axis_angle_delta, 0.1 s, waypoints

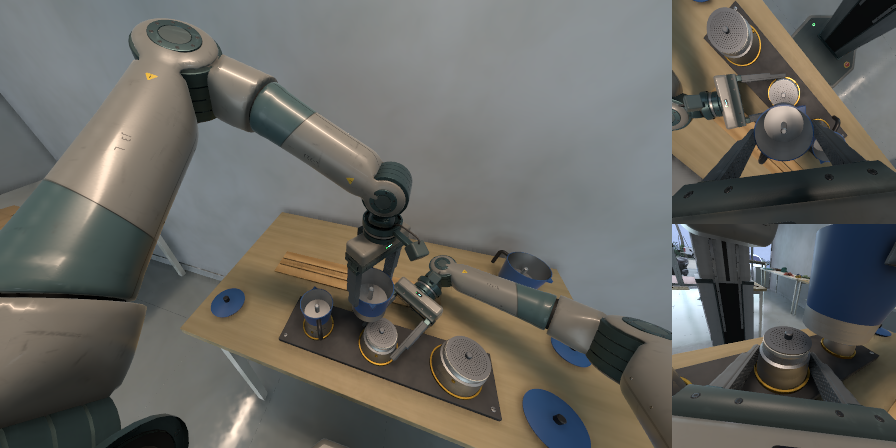R 421 -18 45, -75 57 -35, 60 80 0, 88. L 460 26 200, 0 0 -100, -80 59 0, 99. Base. Camera 139 23 641, 75 21 -63, 26 -96 0

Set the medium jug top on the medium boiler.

right position: 0.0 0.0 0.0; rotation: -0.33 0.93 -0.13 0.3; gripper: 7.8
left position: -5.4 -5.6 -0.6; rotation: -0.02 0.18 -0.98 1.6; gripper: 9.0
base: 0.0 0.0 0.0
